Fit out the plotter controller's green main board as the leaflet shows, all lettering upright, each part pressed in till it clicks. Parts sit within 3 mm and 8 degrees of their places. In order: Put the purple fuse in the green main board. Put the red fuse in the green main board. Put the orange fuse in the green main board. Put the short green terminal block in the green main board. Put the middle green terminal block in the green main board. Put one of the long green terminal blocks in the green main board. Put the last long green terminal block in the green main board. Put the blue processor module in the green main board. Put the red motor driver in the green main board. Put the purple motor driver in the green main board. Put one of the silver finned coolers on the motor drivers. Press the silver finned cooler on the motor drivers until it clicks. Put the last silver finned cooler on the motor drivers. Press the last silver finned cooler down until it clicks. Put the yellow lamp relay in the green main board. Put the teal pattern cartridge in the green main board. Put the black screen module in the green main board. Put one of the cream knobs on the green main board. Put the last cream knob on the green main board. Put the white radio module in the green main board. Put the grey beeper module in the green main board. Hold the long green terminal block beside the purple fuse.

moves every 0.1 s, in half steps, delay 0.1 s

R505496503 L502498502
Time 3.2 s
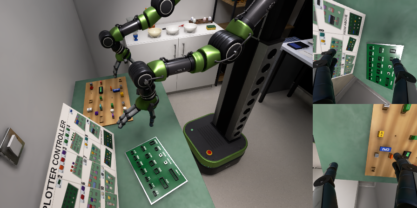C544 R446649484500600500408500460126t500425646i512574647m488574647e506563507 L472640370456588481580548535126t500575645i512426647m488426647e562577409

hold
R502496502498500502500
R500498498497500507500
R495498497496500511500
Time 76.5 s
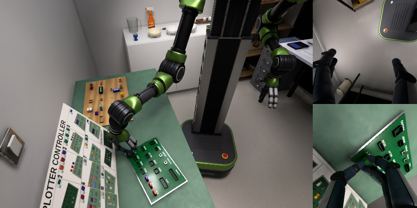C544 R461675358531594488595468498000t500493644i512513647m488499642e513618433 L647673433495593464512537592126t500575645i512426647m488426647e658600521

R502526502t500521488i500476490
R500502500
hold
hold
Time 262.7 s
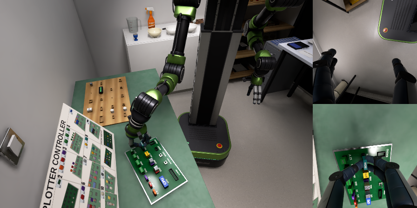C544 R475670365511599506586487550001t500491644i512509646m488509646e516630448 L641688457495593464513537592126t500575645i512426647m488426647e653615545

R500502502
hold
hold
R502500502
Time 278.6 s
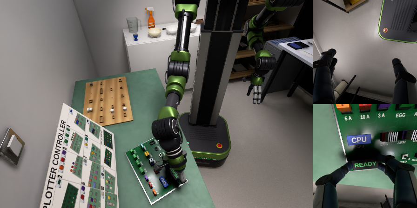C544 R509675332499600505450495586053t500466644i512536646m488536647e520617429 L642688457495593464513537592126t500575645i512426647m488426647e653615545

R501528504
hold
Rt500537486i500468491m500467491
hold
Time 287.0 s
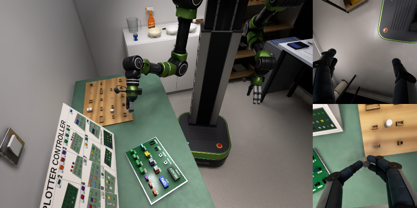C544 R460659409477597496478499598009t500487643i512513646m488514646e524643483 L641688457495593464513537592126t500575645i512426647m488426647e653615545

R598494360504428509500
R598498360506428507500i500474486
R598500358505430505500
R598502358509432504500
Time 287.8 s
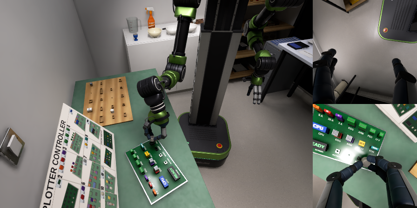C544 R490659363477596485416488553009t500487643i512513646m488513646e519635455 L641688457495593464513537592126t500575645i512426647m488426647e653615545

R561540410529448490500
R539544443530462488500
R521542471528476486500
R508532490520488490500
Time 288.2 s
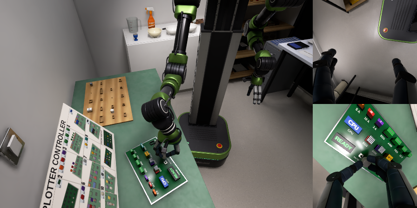C544 R502666347484599494404486523009t500487643i512513646m488513646e518623436 L641688457495593464513537592126t500575645i512426647m488426647e653615545

R502522500
hold
R500504502500500500500
hold
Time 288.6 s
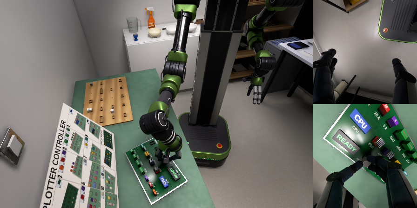C544 R503670346489599502402489516009t500487643i512513646m488513646e516617430 L641688457495593464513537592126t500575645i512426647m488426647e653615545

Rt500529483i500473485m500471484
hold
hold
hold
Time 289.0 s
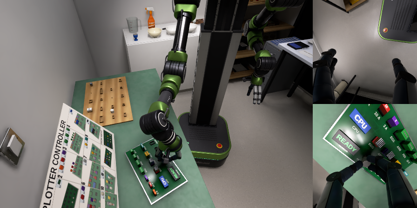C544 R503670346489599502402488516009t500487643i512513646m488513646e516617430 L641688457495593464513537592126t500575645i512426647m488426647e653615545

hold
R501498504
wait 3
R499500504
R499500504498500500500
R499502504
R499502504
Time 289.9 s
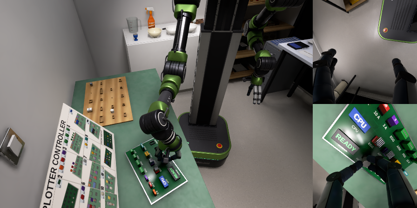C544 R502670346488599501402488517009t500487643i512513646m488513646e516618431 L641688457495593464513537592126t500575645i512426647m488426647e653615545

hold
hold
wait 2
R500502502
R500504502
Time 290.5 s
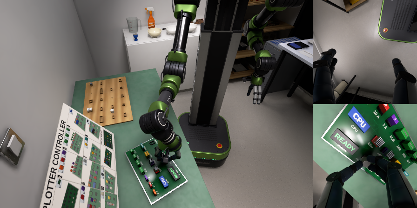C544 R502671347488599501402488517009t500487643i512513646m488513646e516618432 L641688457495593464513537592126t500575645i512426647m488426647e653615545

R500508502
R500510502
R500512502t500524488i500477488m500475487
R500514502t500519492i500481491m500479490
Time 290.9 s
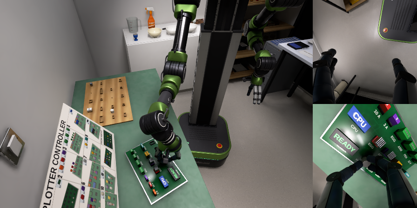C544 R502672346488599501402488517009t500487643i512513646m488513646e516618432 L641688457495593464513537592126t500575645i512426647m488426647e653615545

R500514502
R500514502t500520491
R503514504t500523489i500480490m500478489
R503518504t500526486i500478488m500475487
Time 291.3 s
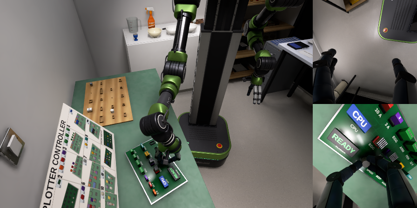C544 R502674346488599501402488517009t500486644i512512645m488513646e516618431 L641688457495593464513537592126t500575645i512426647m488426647e653615545

R500522502t500529484i500475487m500473486
R501524504t500530483i500474486m500472485
R501524504
Rt500531481i500475488m500474487
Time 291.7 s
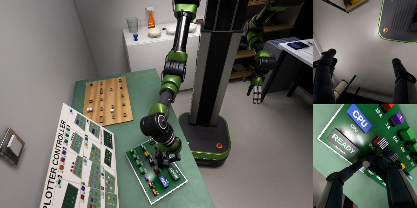C544 R502675346488599500402488517008t500487644i512512645m488513645e516618431 L642688457495593464513537592126t500575645i512426647m488426647e653615545

R500502500500500500500
hold
hold
hold
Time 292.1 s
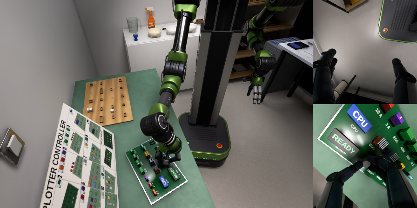C544 R502674346488599500402488517008t500488643i512513646m488513646e516618431 L642688457495593464513537592126t500575645i512426647m488426647e653615545

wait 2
R501502504t500524487i500480490m500479490
R501500504t500508496i500493497m500492497
R501500504502500500500t500499500i500501500m500501500
Rt500498500i500502500m500502500
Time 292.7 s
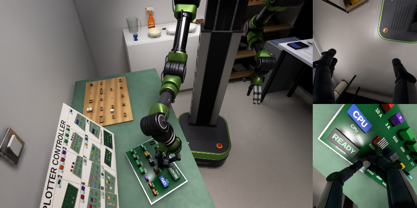C544 R502674346488599500402488517009t500487643i512514646m488514646e517619432 L641688457495593464513537592126t500575645i512426647m488426647e653615545

Rt500497500i500503500m500502500
Rt500497500i500503500m500503500
hold
Rt500499500i500501500
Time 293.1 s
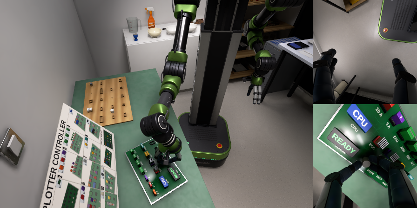C544 R502675346488599501402488517016t500484643i512517646m488517646e516618432 L641688457495593464513537592126t500575645i512426647m488426647e653615545

R500492502494500501500i500501500
R500484502489500504500
R494468509481502506500
R484452522473506508500t500498501i500502500m500502500
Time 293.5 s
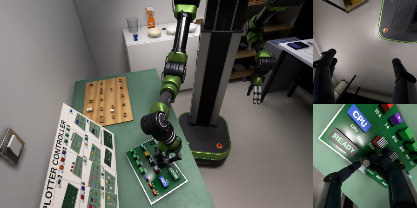C544 R502673346487599498402488517019t500483643i512519646m488519646e517620433 L641688457495593464513537592126t500575645i512426647m488426647e653615545

R463448548473514508500t500497501
R438452576475524505500t500496501
R414464601480530504500t500497501
R397476617486536503500t500498501
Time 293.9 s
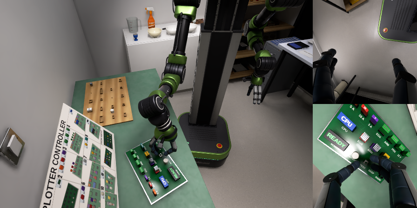C544 R496666354483597485405487527024t500480644i512520646m488520646e518628444 L641688457495593464513537592126t500575645i512426647m488426647e653615545

R391486624492538502500
R387492627496540499500
R387494629498542498500
R387496629500542498500
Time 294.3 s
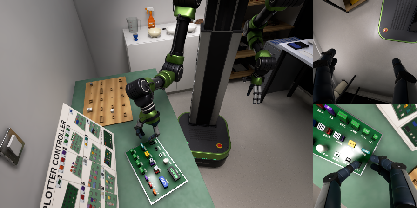C544 R478663373479596483412489547025t500478645i512520646m488520646e516635459 L641688457495593464513537592126t500575645i512426647m488426647e653615545

R387498629502544498500
R387498627503544495500
R387500627505544495500
R387500625505544493500
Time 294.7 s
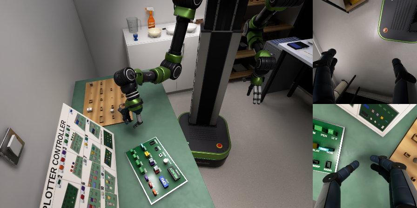C544 R459663393478597489426491567025t500478645i512520646m488520646e514638469 L641688457495593464513537592126t500575645i512426647m488426647e653615545

R387502625506546491500
R387502625506546489500
R393506618507544486500
R403512607509540484500
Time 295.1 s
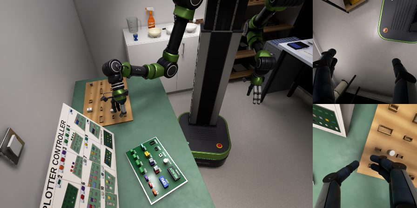C544 R441664413482598496444493583025t500478645i512520646m488520646e509638474 L641688457495593464513537592126t500575645i512426647m488426647e653615545

R423520585511532482500
R445528560512524479500
R466532535511516482500
R485526517
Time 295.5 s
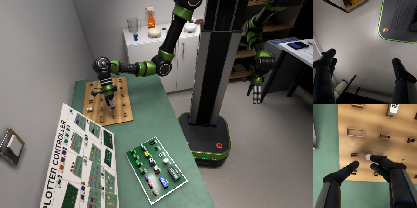C544 R428667427493600504459493591025t500478645i512520646m488520646e500636476 L641688457495593464513537592126t500575645i512426647m488426647e653615545

R495516507
hold
R502502502500500500500
hold
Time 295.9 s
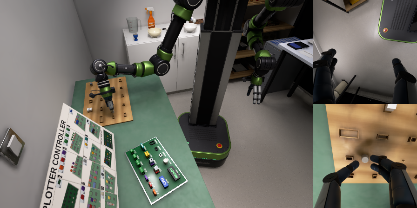C544 R427670428497600506461493592025t500478645i512520646m488520646e498635476 L641688457495593464513537592126t500575645i512426647m488426647e653615545

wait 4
R504498499
hold
hold
hold
R502506500
R502516500
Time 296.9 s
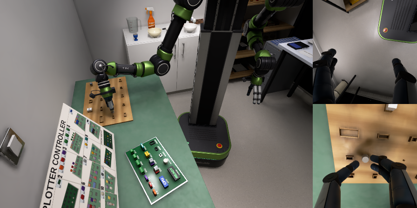C544 R427671428497600506461493592025t500478645i512520646m488520646e498635476 L641688457495593464513537592126t500575645i512426647m488426647e653615545

R502526502
R502528502t500504500i500497500m500497500
R502524502i500496500m500496500
R502518500t500504500m500496500
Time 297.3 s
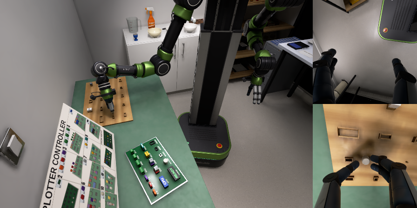C544 R427674428497600506461493592024t500479645i512520646m488520646e499635476 L641688457495593464513537592126t500575645i512426647m488426647e653615545

R502510500t500504500i500496500m500496500
Rt500504500i500496500m500496500
Rt500504500i500496500m500496500
Rt500501500i500501500m500499500
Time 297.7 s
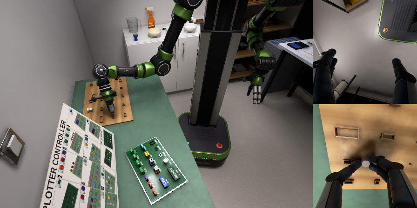C544 R427676428497600506461493592014t500484645i512515646m488515647e499635476 L641688457495593464513537592126t500575645i512426647m488426647e653615545

Rt500513494i500490496m500490496
Rt500526486i500480491m500480491
Rt500533478i500472486m500473486
Rt500531480m500473486
Rt500529482i500472486
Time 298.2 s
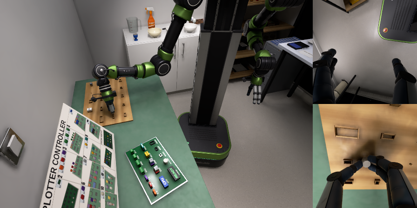C544 R427677428497600506461493592009t500488643i512514646m488514646e499635476 L641688457495593464513537592126t500575645i512426647m488426647e653615545

Rm500472485
R502490502498500502500t500528483
R502472502496500509500
R509450496491496518500
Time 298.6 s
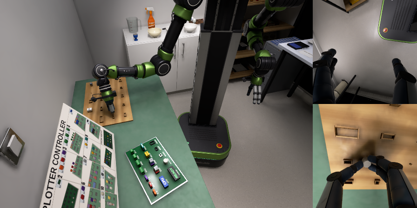C544 R427676428497600506461493592009t500489643i512514646m488514646e499635476 L641688457495593464513537592126t500575645i512426647m488426647e653615545

R522426485487492527500
R545418460486482531500
R576424430488470531500
R601442402491458524500
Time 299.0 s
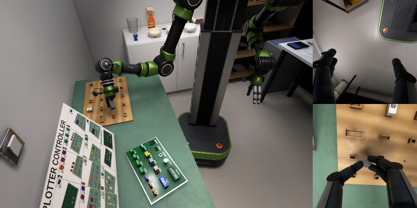C544 R430667425485599500458493591009t500489643i512514646m488514646e504638478 L641688457495593464513537592126t500575645i512426647m488426647e653615545

R617460384493452518500
R624476375496448511500
R627486372500448508500
R629492370501448504500
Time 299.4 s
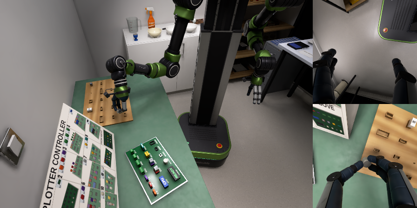C544 R446659408474596491438491578009t500489643i512514646m488514646e512639475 L641688457495593464513537592126t500575645i512426647m488426647e653615545

R629496370500450502500t500527484i500471485
R629498370502450500500
R629500370504450499500
R627504370508450498500
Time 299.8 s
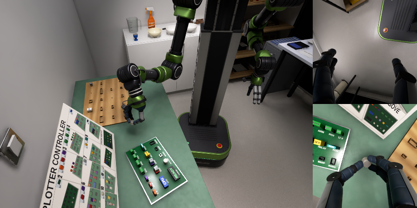C544 R467658387475596485419488558009t500489643i512514646m488514646e515638468 L641688457495593464513537592126t500575645i512426647m488426647e653615545

R626510368512452498500
R618520378517454494500
R603534393525460491500
R577546419528468488500
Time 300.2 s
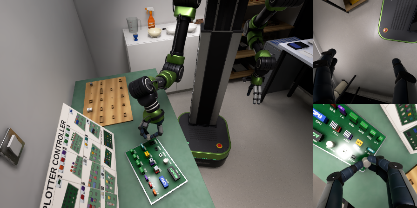C544 R487660366480597485407486533009t500489643i512514646m488514646e516633454 L641688457495593464513537592126t500575645i512426647m488426647e653615545

R549552449530480488500
R525546474524488489500
R511532492
R504518499507498496500t500527485m500471484
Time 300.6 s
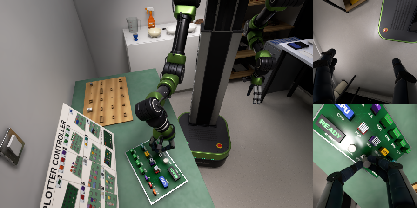C544 R497668356487599499402488518009t500489643i512514646m488514646e516625440 L641688457495593464513537592126t500575645i512426647m488426647e653615545

R500508502
hold
hold
hold
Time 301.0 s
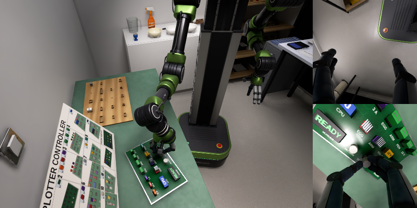C544 R497671355489599502402489516009t500488643i512514646m488514646e515623438 L641688457495593464513537592126t500575645i512426647m488426647e653615545

hold
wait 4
R500500502496500503500
R501500504495500507500
R503500504495500507500
